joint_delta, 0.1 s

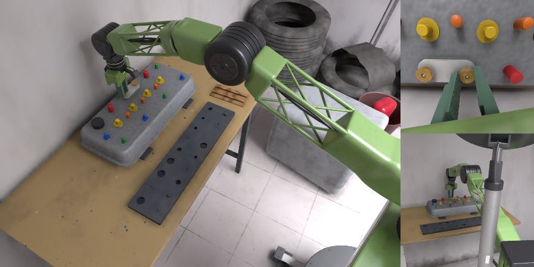R joints -13 64 46 0 70 162, 1120 244 107, -1 0 -100, -51 86 1, 23. Torso joints 623. Camera 302 666 933, 44 -46 -77, -72 -70 0

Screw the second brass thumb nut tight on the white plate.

R500499500498504532490
